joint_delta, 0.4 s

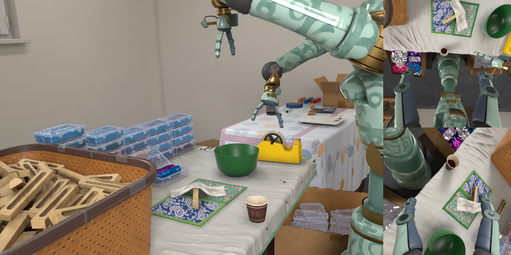R joints 101 55 -120 109 119 -47 -11, 352 -116 242, -9 54 -84, 70 63 33, 83, tips 0 -50 96, 0 49 97. L joints 120 23 -96 83 -65 98 -30, 410 45 463, 0 0 -100, 0 -100 0, 83, tips 0 50 96, 0 -49 97. Torso joints 458. Camera -28 971 503, 50 -83 -23, -86 -50 -6

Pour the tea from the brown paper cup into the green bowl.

R316408541418582641513500
